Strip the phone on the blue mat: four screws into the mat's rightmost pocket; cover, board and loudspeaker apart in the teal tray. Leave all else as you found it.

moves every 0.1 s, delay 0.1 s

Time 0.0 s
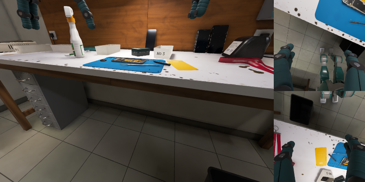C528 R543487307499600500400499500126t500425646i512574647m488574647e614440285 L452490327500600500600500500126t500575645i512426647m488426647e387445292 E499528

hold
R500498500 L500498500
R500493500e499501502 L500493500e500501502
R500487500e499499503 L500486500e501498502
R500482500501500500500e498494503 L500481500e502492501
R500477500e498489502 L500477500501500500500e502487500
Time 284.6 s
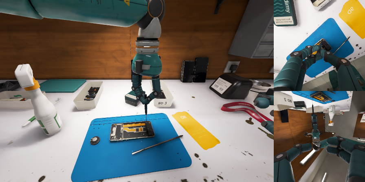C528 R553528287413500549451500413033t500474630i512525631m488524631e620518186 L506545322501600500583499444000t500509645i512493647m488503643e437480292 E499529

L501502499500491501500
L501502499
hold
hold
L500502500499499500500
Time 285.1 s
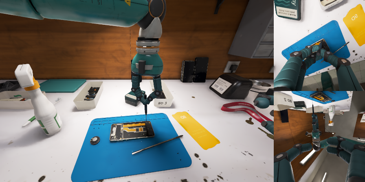C528 R553528287413500549451500413033t500474630i512525631m488524631e620518186 L506545322501600500590500456000t500509645i512493647m488503643e437480292 E499529

L500502500499488500500
L500502498500476500500
L501502497500470500500
L501501497500469500500
L501501497500469500500
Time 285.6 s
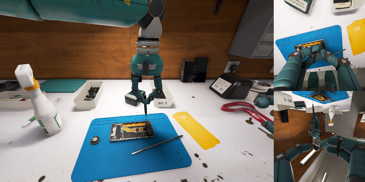C528 R553528287413500549451500413033t500474630i512525631m488524631e620518186 L506545322501600500599499489000t500509645i512493647m488503643e437480292 E499529

L501502497500468500500
L501502498500468500500
L501501498499469500500
L501502498499469499500
L501502498500468499500
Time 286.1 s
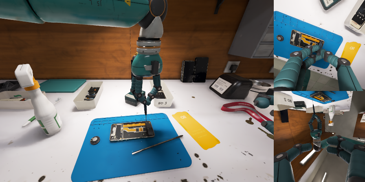C528 R553528287413500549451500413033t500474630i512525631m488524631e620518186 L507545320501600500589499546000t500509645i512493647m488503643e437482291 E499529

L502501499500468500500
L502501499500469500500
L502501499500469500500
L502502499500468500500
L502502500499468500500
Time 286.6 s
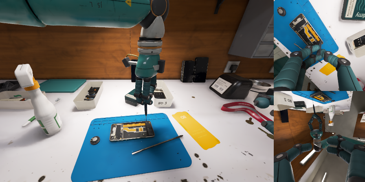C528 R553528287413500549451500413033t500474630i512525631m488524631e620518186 L508545320501600501548499587000t500509645i512493647m488503643e437483291 E499529

L502501501499469500500
L503501500500469500500
L503502500500469500500
L502502500500469500500
L502501501500469500500
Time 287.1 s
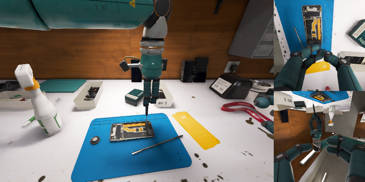C528 R553528287413500549451500413033t500474630i512525631m488524631e620518186 L509545320501600501492500600000t500509645i512493647m488503643e439485291 E499529

L502501501500469500500
L502501501500469500500
L502501501500469500500
L502502502500468500500
L501502502500468500500
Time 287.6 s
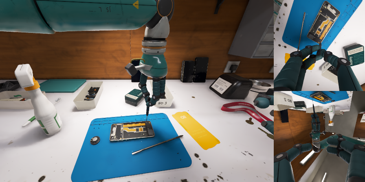C528 R553528287413500549451500413033t500474630i512525631m488524631e620518186 L510545321500600501438500579000t500509645i512493647m488503643e440487290 E499529

L501501502500469500500
L501501502500469500500
L500502502500469500500
L499501502500469499500
L499501502500469499500
